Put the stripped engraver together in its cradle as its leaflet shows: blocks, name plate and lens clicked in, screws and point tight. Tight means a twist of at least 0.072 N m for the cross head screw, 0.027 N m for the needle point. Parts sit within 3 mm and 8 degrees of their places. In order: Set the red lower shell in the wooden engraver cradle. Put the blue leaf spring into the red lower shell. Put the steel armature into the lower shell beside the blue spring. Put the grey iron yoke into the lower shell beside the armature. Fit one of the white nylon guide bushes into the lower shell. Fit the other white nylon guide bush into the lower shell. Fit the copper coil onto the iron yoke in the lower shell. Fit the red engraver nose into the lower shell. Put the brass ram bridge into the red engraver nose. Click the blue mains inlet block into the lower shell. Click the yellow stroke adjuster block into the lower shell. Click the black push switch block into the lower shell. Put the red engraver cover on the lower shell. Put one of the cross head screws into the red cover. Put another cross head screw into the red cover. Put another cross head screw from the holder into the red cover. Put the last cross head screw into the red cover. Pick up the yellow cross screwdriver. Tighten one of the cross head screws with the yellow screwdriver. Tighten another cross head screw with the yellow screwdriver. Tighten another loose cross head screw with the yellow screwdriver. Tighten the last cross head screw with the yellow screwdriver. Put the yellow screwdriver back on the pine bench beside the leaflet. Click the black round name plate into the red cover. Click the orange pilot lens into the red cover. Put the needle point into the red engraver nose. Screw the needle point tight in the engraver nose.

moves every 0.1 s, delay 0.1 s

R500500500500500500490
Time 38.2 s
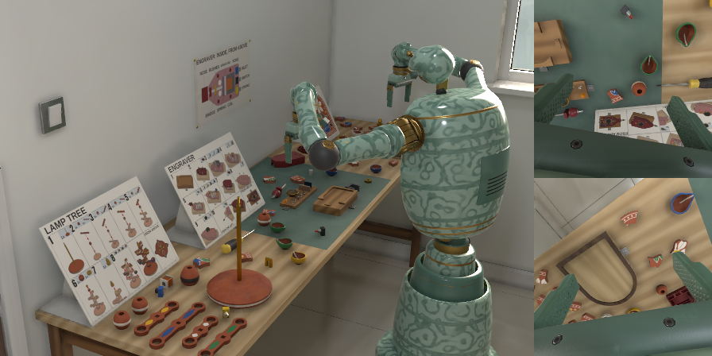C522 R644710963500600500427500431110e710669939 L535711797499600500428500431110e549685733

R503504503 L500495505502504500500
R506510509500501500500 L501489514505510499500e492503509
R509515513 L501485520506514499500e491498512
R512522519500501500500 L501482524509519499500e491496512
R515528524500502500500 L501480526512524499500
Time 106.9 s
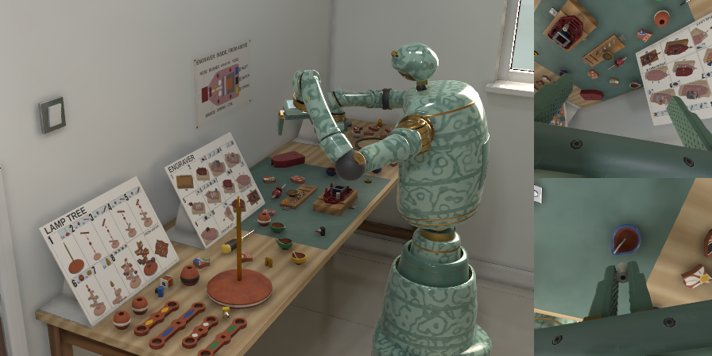C522 R574748919499600500492500600013e632705964 L531685789490587549402500479110e568689723

R495499446499493500500
R495499446499493500500
R495499446499493500500e463505469
R494499447500493500500
R494500446500493501500
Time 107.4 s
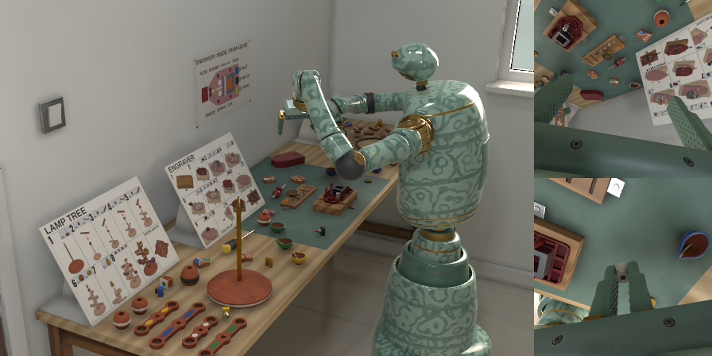C522 R571748889500600500479500598013e611706950 L531685789490587549402500479110e568689723

R494500446499493501500
R495500446499493500500
R495501447499494500500
R495506451499495501500e481509458
R495511456499496501500e487514461
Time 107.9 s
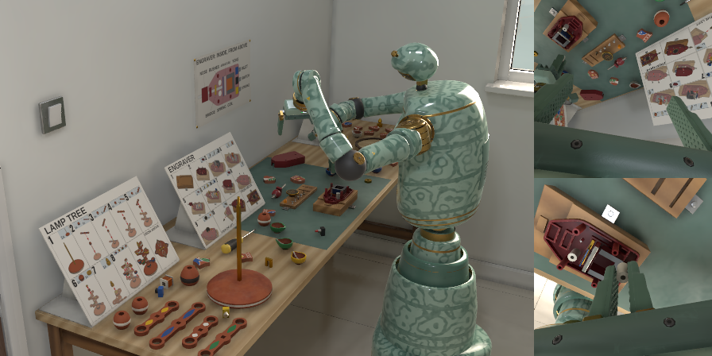C522 R567749861500600500467500594013e594706929 L531685789490587549402500479110e568689723

R496515466499497501500e493515468
R498516475e498515477
R499511487
hold
hold
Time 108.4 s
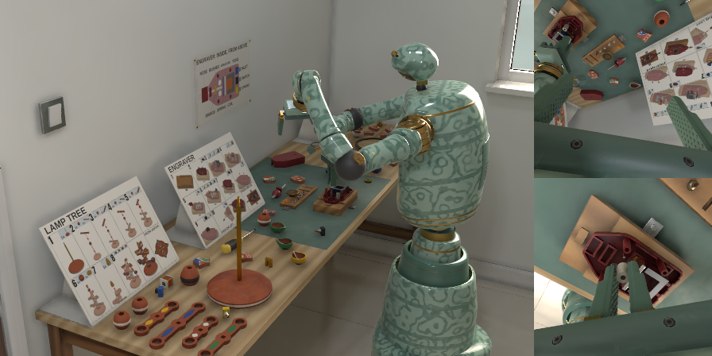C522 R565756847500600500463500593013e590712913 L531685788490587549402500479110e568689723

hold
R501500501
R501502501
R500505501
R500508501
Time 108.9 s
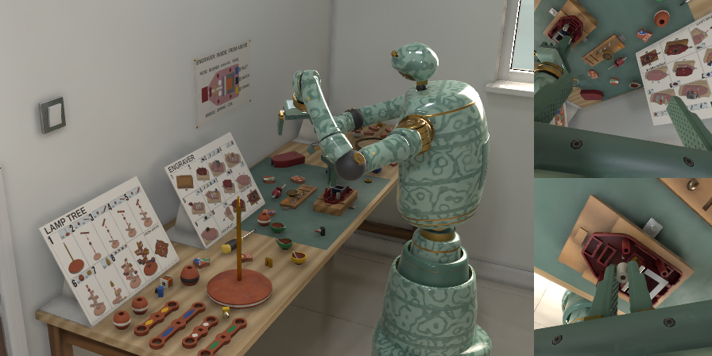C522 R565756847500600499463500593013e590713914 L531685789490587549402500479110e568689723

R500512500
R501515500
R501510500
hold
hold
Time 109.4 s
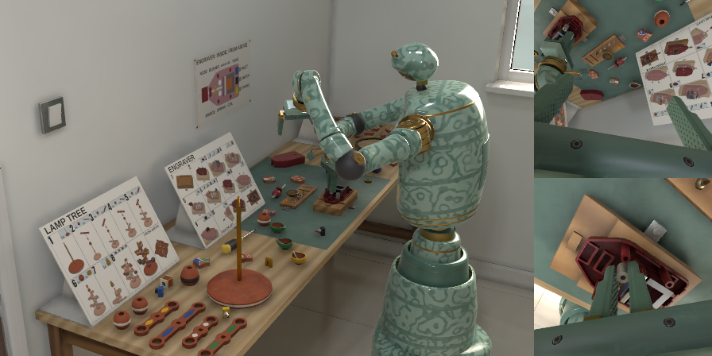C522 R565762847500600500464500593013e592718913 L531685789490587549402500479110e568689723

hold
R500500500501499500500
R500501500
R500502499
R501502499
R501502500
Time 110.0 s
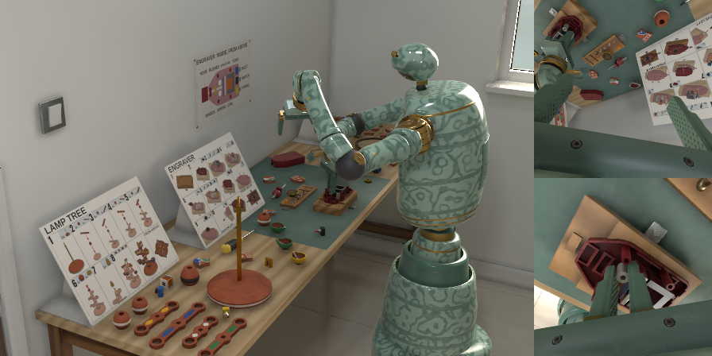C522 R565763847500600500463499593013e592718913 L531685789490587549402500479110e568689723

R501502500
R500502500
R500502500
R501502500
R501503500
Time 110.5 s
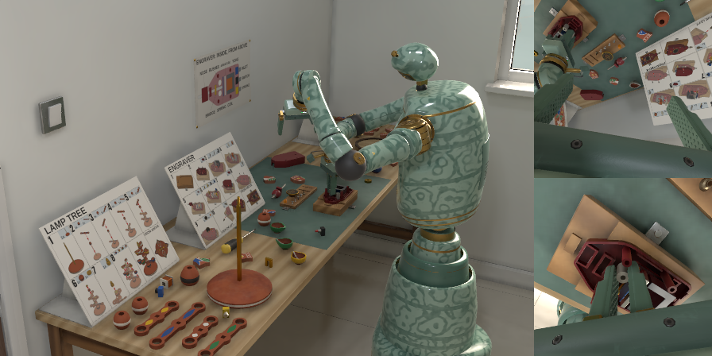C522 R565764847500600500463499593013e592719913 L531685789490587549402500479110e568689723

R500503500
R500502500
R501502500
R501502500
R500502500
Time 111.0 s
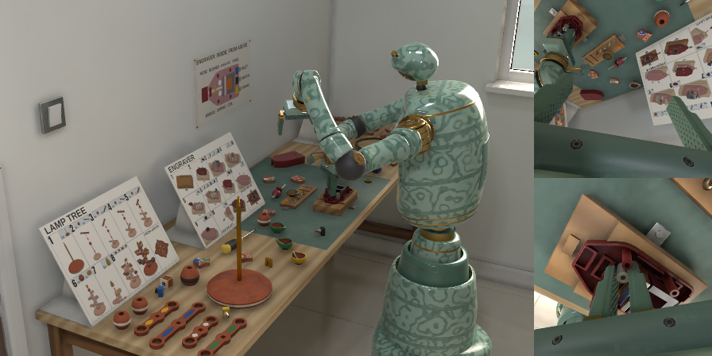C522 R565766847500600500463499593013e593720912 L531685789490587549402500479110e568689723

R500502500
R501500500
hold
R500500500
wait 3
R500500500500500500505
hold
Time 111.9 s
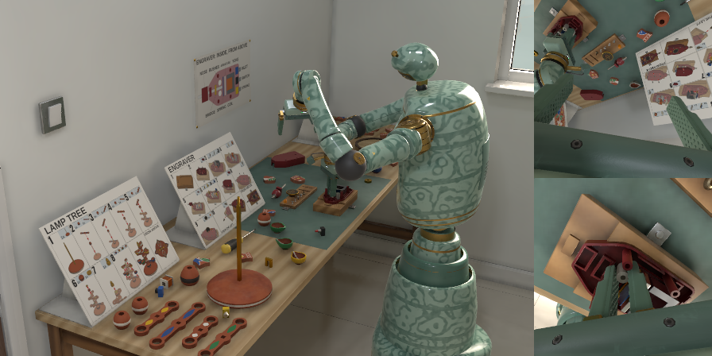C522 R565766847500600501463499593013e593720912 L531685789490587549402500479110e568689723

R500500501
hold
R500499500
R501496500
R501492500
R501488500
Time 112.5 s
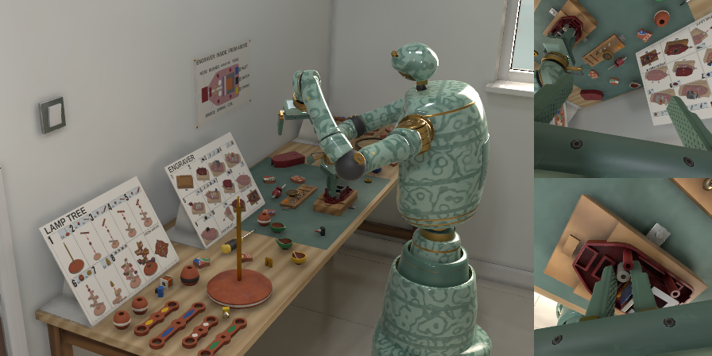C522 R565765847500600501463499593018e592719913 L531685789490587549402500479110e568689723

R500484500
R500481500
R501481500
R501488500
hold
